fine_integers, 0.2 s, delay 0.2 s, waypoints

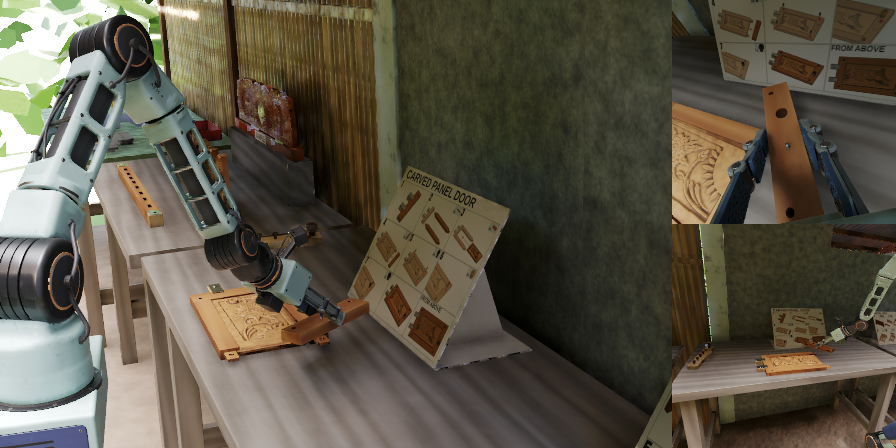R 468 399 78, 58 50 -64, 65 -76 -1, 45. Base. Camera 206 -1203 686, 17 95 -26, 98 -19 -5
46799,39922,7815,-24452,-9021,-11353,4451,0,0,0

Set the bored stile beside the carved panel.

44546,38840,7815,-26473,-5583,-12391,3348,-12,-3,0
